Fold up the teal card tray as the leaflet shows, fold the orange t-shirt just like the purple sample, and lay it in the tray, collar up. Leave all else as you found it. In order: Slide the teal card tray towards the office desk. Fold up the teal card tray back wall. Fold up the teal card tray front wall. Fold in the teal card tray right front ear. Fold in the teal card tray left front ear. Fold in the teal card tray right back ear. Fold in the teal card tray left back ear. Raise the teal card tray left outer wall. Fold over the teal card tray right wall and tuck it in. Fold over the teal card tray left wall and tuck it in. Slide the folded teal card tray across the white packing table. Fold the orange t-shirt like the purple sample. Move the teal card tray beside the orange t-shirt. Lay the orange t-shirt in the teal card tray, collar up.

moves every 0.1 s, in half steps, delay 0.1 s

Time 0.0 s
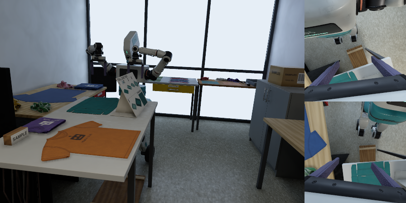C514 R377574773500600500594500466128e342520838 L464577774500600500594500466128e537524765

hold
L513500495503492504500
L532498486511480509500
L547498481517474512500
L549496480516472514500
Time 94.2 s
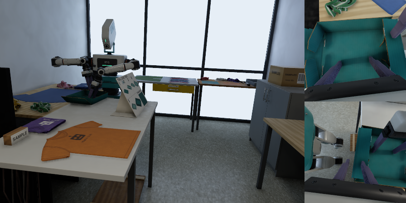C514 R362606761526596492475498403046e272549785 L371621721465594505515500599109e464544740

R498490514510502499500
R498490514510502499500
R498490514510500499500
R500490516508500499500
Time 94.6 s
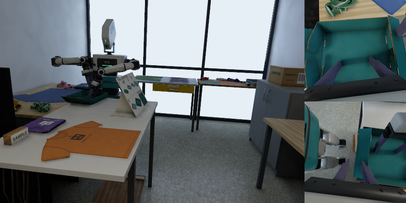C514 R363603764527596497475504403046e272548785 L371621721465594505515500599109e464544740

R502490518508500499500
R502492516508500499500
R502494514508502499500
R502494514508502499500
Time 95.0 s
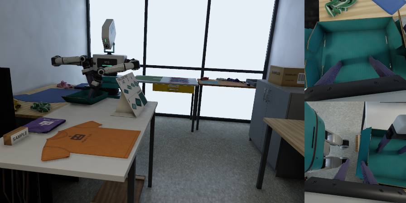C514 R363601767528596502475509404046e273547785 L371621721465594505515500599109e464544740

R501498508504500498500
hold
R498502500
hold
R498502498
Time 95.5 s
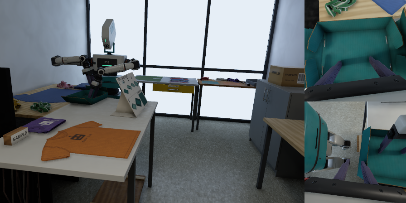C514 R364600769528596504475511404046e272547785 L371621721465594505515500599109e464544740

R497506494500500500500
R493510489498500502500
R494514487496500502500
R495518487496500502500
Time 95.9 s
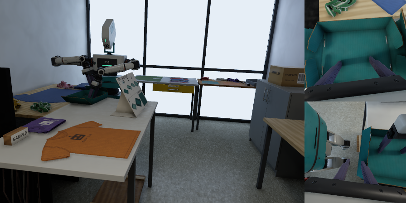C514 R363600768528596503475510404045e272547785 L371621721465594505515500599109e465544740

R495520489496500502500
R497520492496500502500
R497522492496500502500
R497522492496500502500
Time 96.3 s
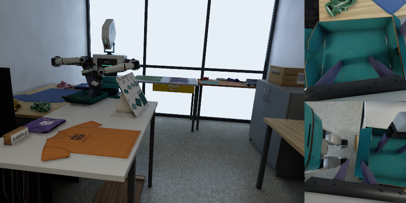C514 R363603766527596499475506403046e272548785 L371621721465594505515500599109e464544740

R497524494496500502500
R498524496496500502500e498502502
R498518498
hold
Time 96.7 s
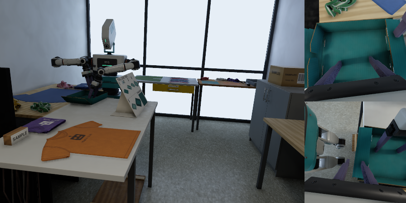C514 R362607764526596494475501403046e272549786 L371621721465594505515500599109e464544740

hold
hold
R498510498500500500500
R498514498
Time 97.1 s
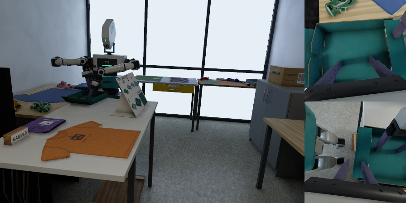C514 R362608764526596494475500403046e272549786 L371621721465594505515500599109e465544740

R498514498500500502500
R498514496
R497516494
R497518490
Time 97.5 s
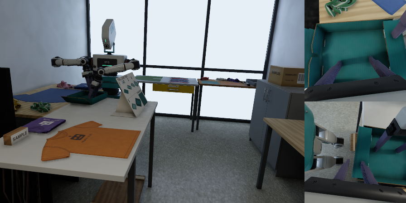C514 R362608763525597492475498403045e272549785 L371621721465594505515500599109e464544740

R495520487
R494522485
R494526483
R494528483
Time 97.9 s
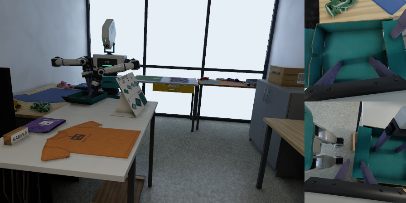C514 R362608762525596492475498403043e272549786 L371621721465594505515500599109e464544740

R494534483
R496538485
R495538487
hold
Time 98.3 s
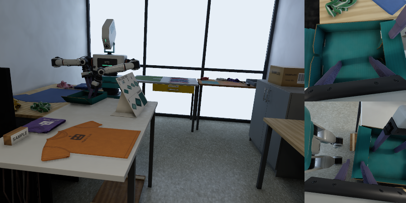C514 R361609761525596491475497403043e272550786 L371621721465594505514500599109e464544740

R497536492506502499500
R498534496
hold
R498530496
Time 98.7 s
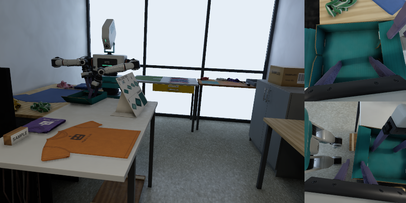C514 R361609760525596490474497403044e272550786 L371621721465594505514500599109e464544740

R498524496 L500516502
R498518496
R498514496 L500514500
R497514492 L500514496
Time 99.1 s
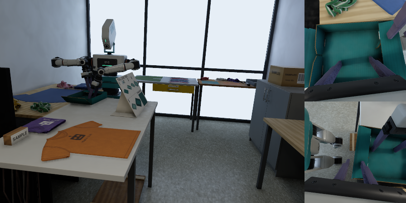C514 R361609760525596491474498403045e272550785 L371621721465594505514500599109e464544740

R497514490 L499514492
R498514486 L498514486
R498514484 L497514477
R498514484 L496514479
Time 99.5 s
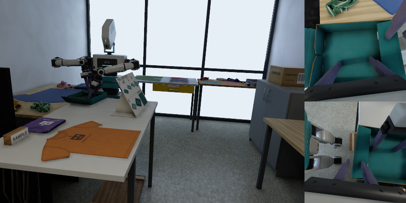C514 R361609758525597492474498403045e272550785 L371621719466594505514500599110e464544740

R498514486 L498514482
R499514490 L500514486
R499514494
hold
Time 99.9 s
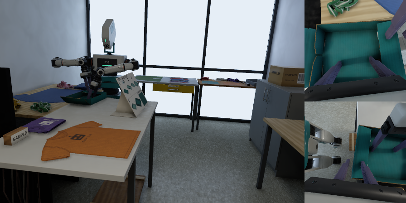C514 R360609756525597492474499403045e272550785 L370621717465594505515500599110e463545739

hold
L499492490
L500474486
L497474492
hold
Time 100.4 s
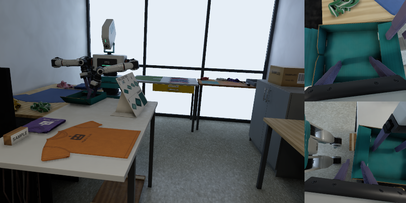C514 R360609755525596492474499403045e272550785 L370619716466594505514500599110e462543739

hold
hold
L496486485498502502460
L489472472496506503460
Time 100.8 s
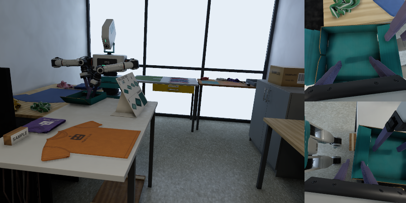C514 R360609755525596492474499403045e272550785 L370617716466594505514500599110e462543739

L485472462493508505460
L481478455493508507500
L480484451493508507460
L478486447491508507460
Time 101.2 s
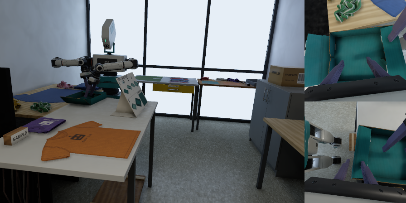C514 R360609755525596492474499403045e272550785 L367611708462593502519505598079e460542739

L478486447491508505460
L478490447493506505468
L474494446493504505500
L474500446
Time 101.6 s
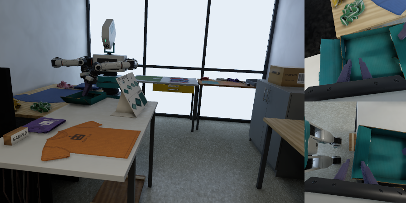C514 R360609755525596492474499403045e272550785 L362608697458591500524511596029e453544739

L474504448
L476508453498500500500
L484506470
hold
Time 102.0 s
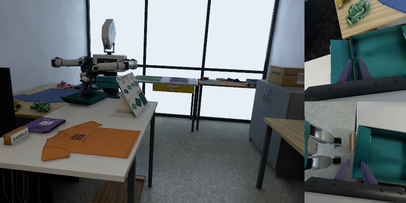C514 R360609755525596492474499403045e272550785 L357608686457590499526513596029e439546740

hold
hold
hold
L496514498
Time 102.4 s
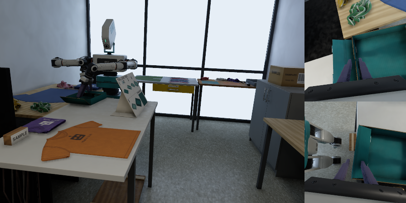C514 R360609755525596492474499403045e272550785 L356608685457590498525514596029e437547741

L492526497
L492532497
L492530497
L492530497
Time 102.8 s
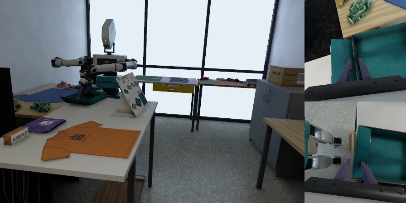C514 R360609755525596492474499403045e272550785 L355612685457590498525514596029e435549741

L492528497
L496518498
L498508498
hold
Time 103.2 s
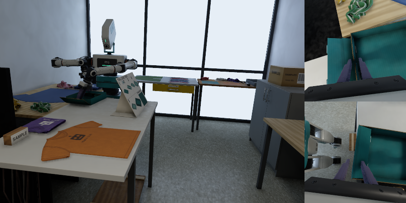C514 R360609755525596492474499403045e272550785 L354617685457590498525514596029e432552742

hold
L500502500500500500493
hold
hold
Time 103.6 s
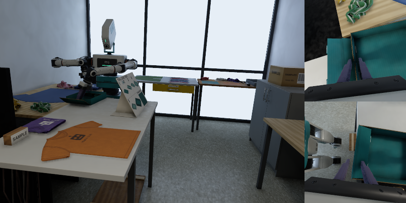C514 R360609755525596492474498403045e272550785 L354618685457590498525514596029e433552742

L498500496500500500493
L498500496500500500493
L498502500502500500493
L500502500502500500494
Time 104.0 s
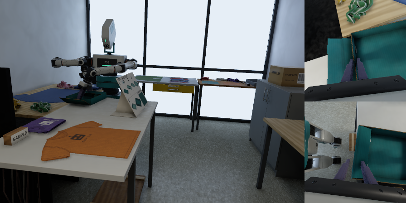C514 R360609755525596492474498403045e272550785 L354617684457590498525514596015e432552742

hold
L500502498500500500497
hold
hold
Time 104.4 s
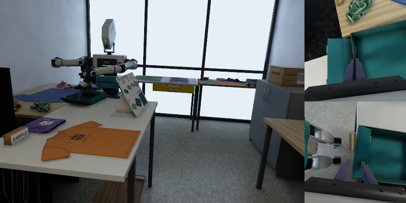C514 R360609755525596492474498403045e272550785 L354617685457590498525514596005e432552742

hold
hold
R502504502
R502496504
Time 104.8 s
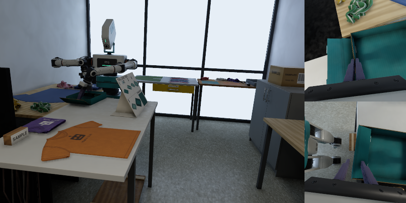C514 R360609755525596492474499403045e272550785 L354617685457590499525513596005e432552742

R502490504 L498500498
R502488504
R502488504
R501488506
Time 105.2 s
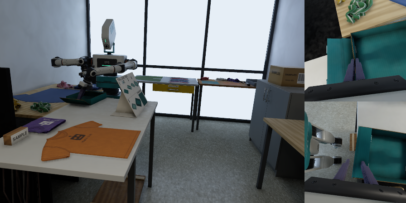C514 R360607756525597493474499403046e272549785 L354617685457590499525513596005e432552742

R503486506
R503488506
R502494504
hold
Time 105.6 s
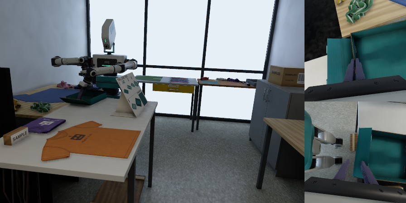C514 R361604758525597493474500403046e273548784 L354617685457590499525513596005e432552742

hold
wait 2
R500500500
R502500500
R502500500
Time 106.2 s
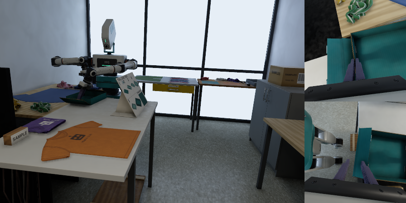C514 R361604758525597493474500403046e273548785 L354617685457590499525513596005e432552742

R502500500
hold
hold
R500508498
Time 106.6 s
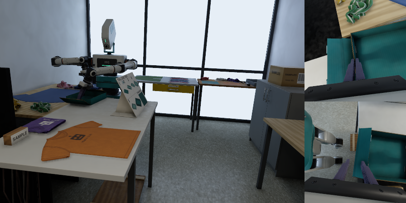C514 R361604758525597493474500403046e273548784 L354617685457590499525513596005e432552742

R498514496
R499518494
R498520496
R500518496
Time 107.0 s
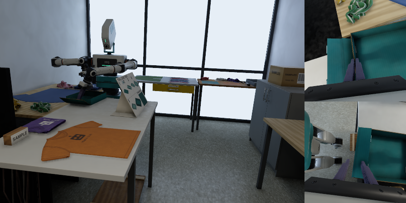C514 R361607757525597493474499403046e273549784 L354617685457590499525513596005e432552742

R500516498
R500516498
R500518498
R500520500
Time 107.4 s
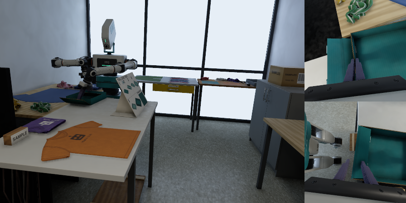C514 R361609756525597492474499403045e273551785 L354617685457590499525513596005e432552742

R502522502
R502520502
hold
hold
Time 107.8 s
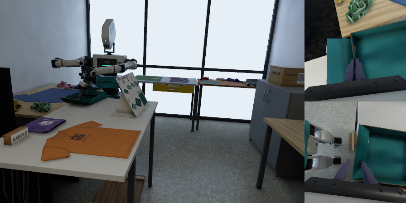C514 R361611756525597492474498403046e273551785 L354617685457590499525513596005e431552742

hold
R498508496502498498476
R497510492
R497512490502500500500
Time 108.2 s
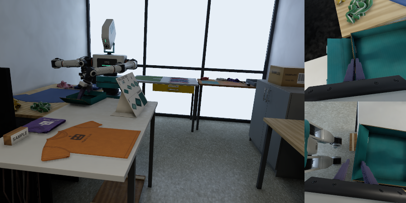C514 R361612756525596492475499403046e272552785 L354617685457590499525513596005e432552742

R497512492e504498497
R500514500
R498516496
R498522496
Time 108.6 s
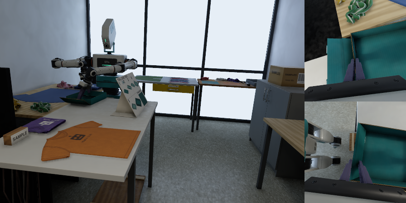C514 R360613755525596493475499403025e273552785 L354617685457590499525513596005e431551742

R498526496500500500496
R498526498
R496524498
hold
